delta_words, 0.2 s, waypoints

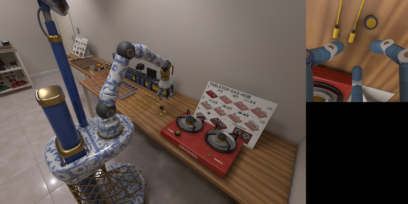R 89 598 964, 0 100 -1, 79 1 61, 46, tips 0 -31 146, 27 15 147, -26 16 146. Base. Camera 731, 1 56 83, 100 -1 0

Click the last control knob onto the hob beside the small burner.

R left 6 down 33 away 31 tipright 1 open 1t500501500i500500500m501500500 B500500500
